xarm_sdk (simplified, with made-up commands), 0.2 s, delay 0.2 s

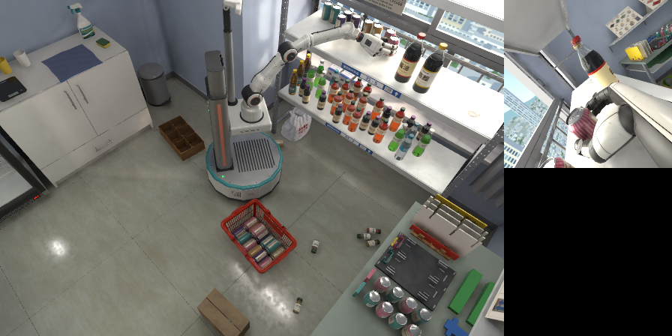R 950 0 1165, 96 5 -27, 5 -100 1, 59, tips 21 26 177, 34 105 178, 9 106 178, -14 61 80, -31 59 72. Base. Camera -246 -1615 2333, 11 58 -81, 98 -18 1
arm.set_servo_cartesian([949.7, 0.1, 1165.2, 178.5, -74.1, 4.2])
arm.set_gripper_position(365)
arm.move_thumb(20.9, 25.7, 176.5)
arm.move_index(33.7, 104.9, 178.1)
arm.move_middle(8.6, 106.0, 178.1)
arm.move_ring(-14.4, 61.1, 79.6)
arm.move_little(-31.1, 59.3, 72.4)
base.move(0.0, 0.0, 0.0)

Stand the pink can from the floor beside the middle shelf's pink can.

arm.set_servo_cartesian([973.8, 2.8, 1153.8, 177.3, -74.6, 4.7])
arm.set_gripper_position(272)
arm.move_thumb(24.9, 64.7, 166.5)
arm.move_index(31.8, 85.0, 174.0)
arm.move_middle(8.0, 86.2, 172.1)
arm.move_ring(-15.1, 61.7, 79.4)
arm.move_little(-30.4, 59.2, 72.5)
base.move(-0.3, -0.1, 0.0)
